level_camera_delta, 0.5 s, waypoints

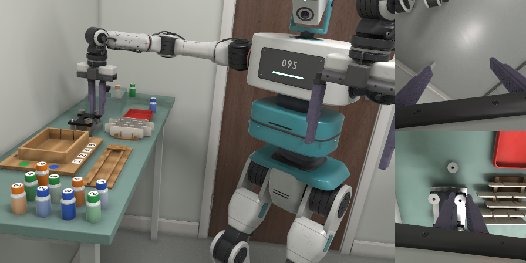R -325 393 1211, 0 100 0, 99 0 -16, 23. L 297 228 603, 0 100 0, 74 0 -67, 128. Base. Camera 457, 3 34 94, 100 -9 0

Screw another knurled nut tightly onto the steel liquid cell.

R500499500500511500510 L501500500 B500500500
